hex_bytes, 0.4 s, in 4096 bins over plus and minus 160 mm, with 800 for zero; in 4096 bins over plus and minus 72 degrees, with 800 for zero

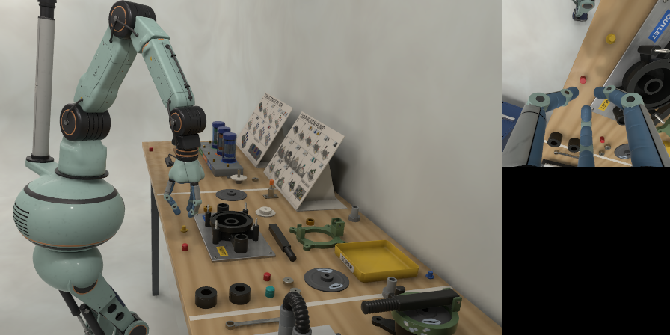R -153 525 1250, -1 100 1, 98 1 21, 28, tips 0 -22 147, 19 11 147, -19 11 146. Base. Camera 641, 2 30 95, 100 -5 0

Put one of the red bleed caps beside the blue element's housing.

7727DCA2C8077F8785CD8800800800800800800800800800800800800
